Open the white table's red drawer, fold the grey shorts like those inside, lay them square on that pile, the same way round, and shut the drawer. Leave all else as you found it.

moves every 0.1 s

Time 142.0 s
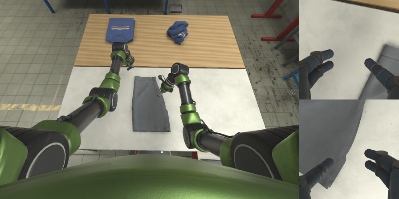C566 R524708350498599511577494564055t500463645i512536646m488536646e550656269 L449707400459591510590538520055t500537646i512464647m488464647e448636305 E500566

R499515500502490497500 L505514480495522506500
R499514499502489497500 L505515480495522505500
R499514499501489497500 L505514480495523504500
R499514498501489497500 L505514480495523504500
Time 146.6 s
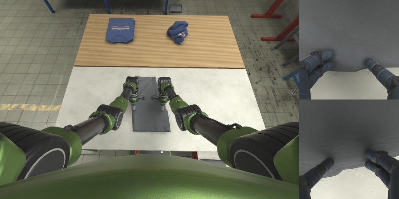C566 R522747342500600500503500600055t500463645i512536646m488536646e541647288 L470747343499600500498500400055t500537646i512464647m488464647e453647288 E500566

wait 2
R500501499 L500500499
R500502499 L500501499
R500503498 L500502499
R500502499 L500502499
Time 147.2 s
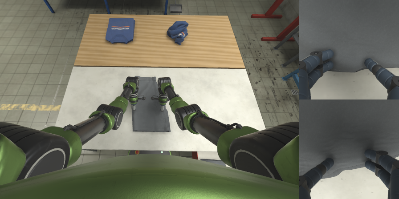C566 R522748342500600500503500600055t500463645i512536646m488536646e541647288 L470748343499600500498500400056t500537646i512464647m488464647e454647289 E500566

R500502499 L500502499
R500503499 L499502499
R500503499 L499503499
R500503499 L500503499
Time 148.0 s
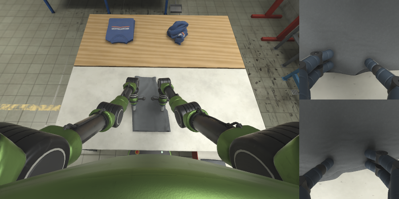C566 R522750343500600500503500600055t500463645i512535646m488536646e541646291 L470750344499600500498500400055t500537646i512464647m488464647e454646291 E500566

hold
Lm500499500
Ri500501501
hold
Rt500502501i500498501m500498501 L500501498t500497499i500502500m500502500
Rt500505500i500495500m500495500 Lt500495500i500505500m500505500
Lt500495500
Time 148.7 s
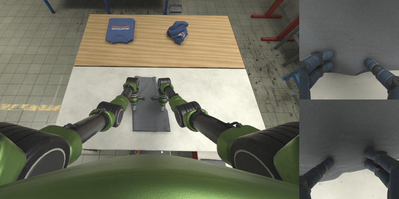C566 R522750343500600500503500600053t500464646i512534647m488534647e541645291 L470750344499600500498500400053t500535645i512466646m488465646e454646291 E500566

Rt500505500i500495500m500495500 L500502498t500495500i500505500
Rt500505500i500495500m500495500 Lt500495500i500505500m500505500
Rt500505500i500495500m500495500 Lt500495500i500505500
Rt500505500i500495500m500495500 Lt500495500i500505500m500505500
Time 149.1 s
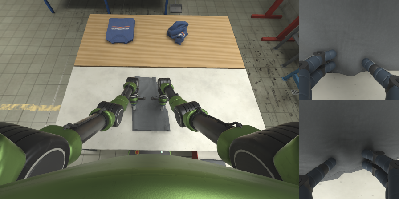C566 R522750343500600500503500600045t500468646i512530646m488530647e541645291 L470750344499600501498501400045t500531645i512469647m488468646e454646292 E500566

Rt500505500i500495500m500495500 Lt500495500i500505500
Rt500505500i500495500m500495500 Lt500495500i500505500m500504500
R501502498t500505500i500495500m500495500 Lt500495500i500505500m500504500
Rt500505500i500495500m500495500 L499502497t500495500i500505500m500504500
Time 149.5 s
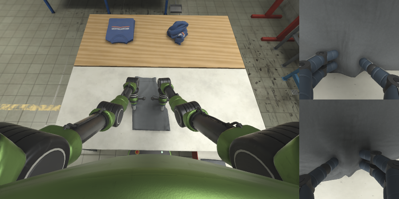C566 R522750343500600500503500600036t500472646i512525646m488525647e541645291 L470750344499600501498501400037t500526646i512473647m488472646e454645292 E500566

Rt500505500i500495500m500495500 Lt500495500i500505500m500504500
Rt500505500i500495500m500495500 Lt500495500i500505500m500504500
Rt500505500i500495500m500495500 Lt500495500i500505500m500504500
Rt500505500i500495500m500495500 Lt500495500i500505500m500504501
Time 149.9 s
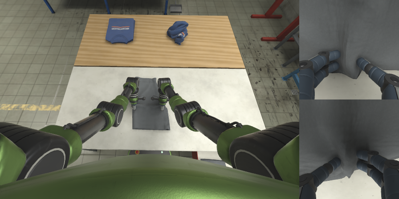C566 R522750343500600500503500600026t500477646i512521646m488520647e541645292 L470750344500600500498500400028t500522646i512477647m488475646e454646292 E500566

R500501498t500505500i500495500m500495500 Lt500495500i500505500m500504501
Rt500505500i500495500m500495500 Lt500495500i500505500m500504500
R500502498t500505500i500495500m500495500 Lt500494500i500505500m500505500
Rt500505500i500495500m500494500 Lt500494500i500506500m500506500
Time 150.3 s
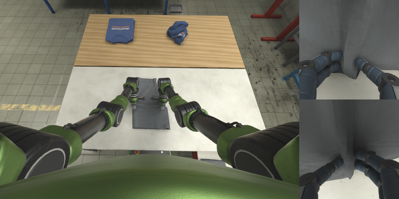C566 R522750343500600500503500600017t500482646i512516647m488516647e541645291 L470750344499600500498500400021t500518646i512480647m488478647e454646292 E500566

Rt500505500i500495500m500494500 Lt500499500i500506500
Rt500506500i500495500m500494500 Li500506499m500506499
Rt500501500i500495500m500493500 Lt500500499i500507499m500506499
R501502498i500494499m500493499 L499502497m500506499
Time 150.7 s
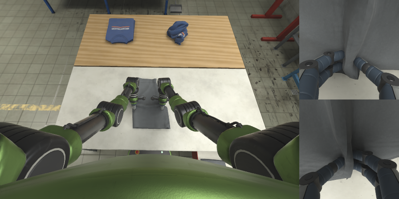C566 R522750343500600500503500600011t500484646i512512647m488511648e541645292 L470750344500600501498501400016t500518646i512485647m488483647e454645292 E500566

Ri500494500m500492499 Li500506500m500505500
R501502497i500494500m500497499 Li500501500m500505500
Ri500494500 Lm500505500
Ri500493499 L499502496499500500500i500499500m500506500
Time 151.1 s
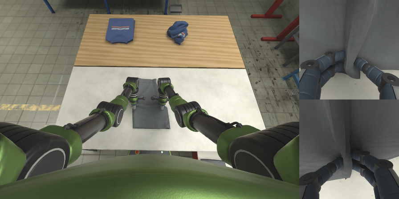C566 R522750343500600500503500600010t500482646i512509648m488509648e541645291 L470750344500600501498501400015t500518646i512486647m488486647e454646291 E500566

Rt500511496i500491496m500490496 Lm500506500
Rt500523489i500483491m500481491 Lt500496499i500503499m500504499
Rt500532481i500475485m500473485 Lt500484493i500513495m500513494
Rt500532482 Lt500473486i500521490m500521489
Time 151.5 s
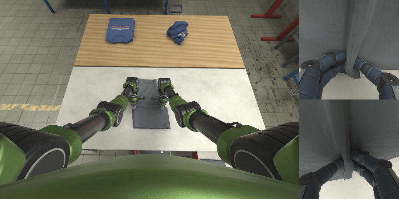C566 R522750343500600500503500600005t500485645i512507646m488507647e541645291 L470750344500600500498500400009t500515645i512488646m488489647e454645292 E500566

Lt500470483i500524488m500524487
Lt500474485
Lt500476486
R501502498 L500502497
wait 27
R501499498 L499500497
R501496497 L499496497500500500500
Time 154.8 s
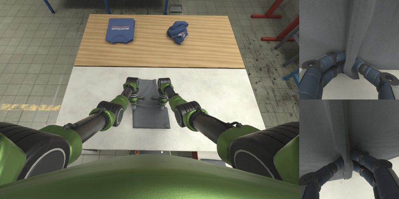C566 R522750343500600500503500600004t500485645i512506646m488507646e541645291 L470750344500600500498500400002t500510642i512490645m488491645e454645292 E500566

R501491497 L499491497
R501485498501500500500 L499486497501500500500
R501479498502499500500 L499480498502500500500m500521489
R500476498503499499500 L499477498503500500500
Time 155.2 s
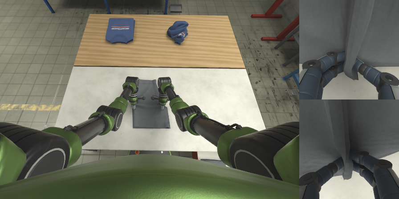C566 R522746342500600501502499600004t500486645i512506646m488507646e542648286 L470746343500600501498501400002t500510642i512491645m488492645e453648286 E500566

R500475498506500499500 L499475498506500500500
R500475498508500499500 L499475498508500500500
R501476498510500500500 L499476498510500500500
R501475498511500500500 L500475498511500499500
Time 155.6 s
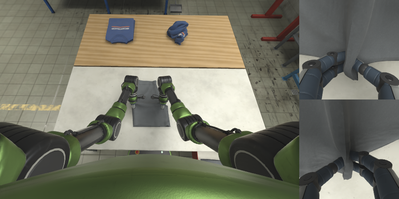C566 R522739342501600507502493600004t500486644i512506646m488507646e544653276 L470739343500600507498507400002t500510642i512491645m488492645e451653276 E500566

R501476498512500500500 L500475498512500499500
R501476498512500500500t500530483 L500476498512500500500
R500478498511500500500 L500478499511500500500
R500480499510500500500 L500481499510500500500
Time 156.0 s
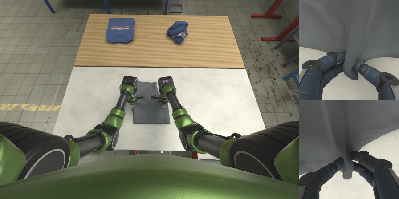C566 R522731343501598521502479598004t500486644i512506646m488507646e546656267 L470731344501598521498521402001t500510642i512491645m488492645e449656267 E500566

R500484499508500500500 L499484499508500500500
R500488500506500500500 L499488499506500500500
R501493499504500500500 L499492500504500500500
hold
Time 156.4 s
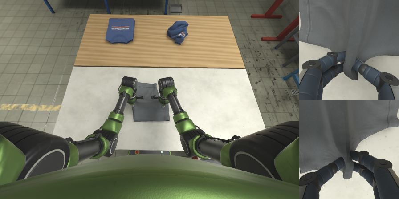C566 R522727343501596528502472596004t500486644i512507646m488507647e548657262 L470727344501596529498529404001t500510642i512491645m488492645e448657262 E500566

L500499499
hold
hold
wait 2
R500496499501500499500 L500496499501500500500
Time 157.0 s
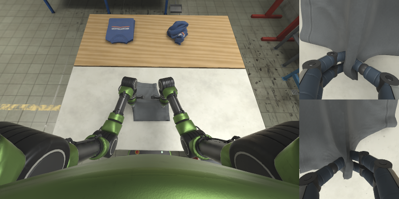C566 R522726343501596529502471596004t500486644i512507646m488507647e548657261 L470726344501596529498529404001t500510642i512491645m488492645e448657261 E500566

R500492499503500499500 L500491500503500500500
R500486499505500500500 L500485500506500500500
R500480500507500500500 L500479500508500500500
R500474500509500500500 L500474500510500500500
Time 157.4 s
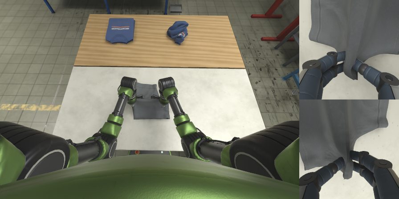C566 R522722343501594535502465594004t500486644i512507646m488507647e548658259 L470722344501594535498535406001t500510642i512491645m488491645e447658258 E500566

R500470501511500500500 L500470500511500500500
R500468501512500500500 L500468501512500500500
R499467501513500500500 L500467501512500500500
R499466501512500499500 L500466502512500500500
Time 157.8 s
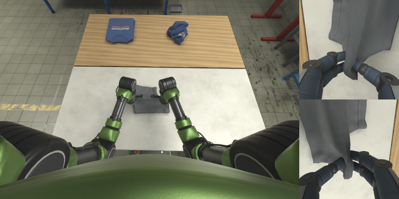C566 R521712344501588547502453588004t500486644i512507646m488507647e550659253 L470712345501588547498547412001t500509642i512491645m488491645e445659253 E500566

R499466501512500499500 L500466501512501500500
R500466501512500499500 L500466501512501500500
R500466502511500500500 L500467501511500499500
R500467501510500500500 L500466501510500499500
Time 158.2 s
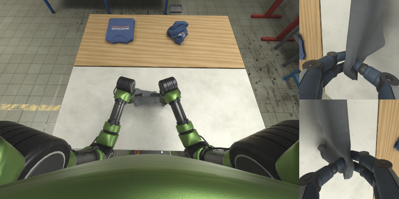C566 R521701345502582557501443582004t500487644i512507646m488508647e552659249 L470701346501582558498558418001t500509642i512491645m488491645e444659248 E500566

R500466502510500500500 L500466501509500500500
R500467502509500500500 L500466502509500500500
R500467502509500500500 L500466502509500500500
R500469501509500500500 L500469502509500500500
